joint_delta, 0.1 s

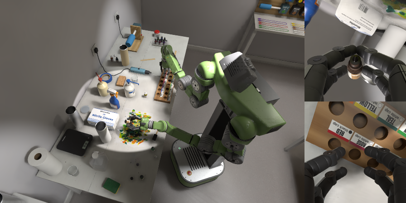R joints 78 -7 86 35 116 153 -53, 171 -634 89, 0 0 -100, 0 100 0, 28, tips 18 -22 146, 18 22 147, -18 22 147, -18 -22 147. L joints -44 -22 80 33 -46 -21 -5, 586 -210 119, 85 -49 -18, 37 81 -45, 0, tips 18 8 146, 18 -5 146, -18 -19 146, -18 18 146. Torso joints 583. Base. Camera 628 473 1328, -17 -55 -82, -96 28 1

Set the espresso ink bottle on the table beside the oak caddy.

R500500500500500500500501t500500500i500501500m500501500r500499500 L489501517468429500358500t500498499i500503499m500505498r500495498 B500500500
